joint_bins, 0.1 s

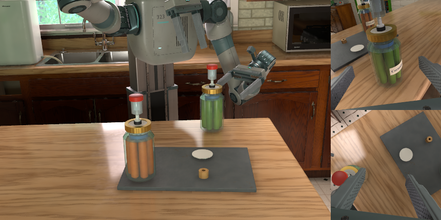R joints 112 40 -84 123 -82 90 67, 531 -131 1252, 31 10 -94, 31 -95 0, 80. L joints 3 18 0 135 -101 81 -35, 446 69 1039, 27 -91 -31, -96 -28 0, 128. Torso joints 790. Base. Camera 1696 -822 1514, -85 42 -34, 45 89 -4

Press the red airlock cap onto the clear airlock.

done
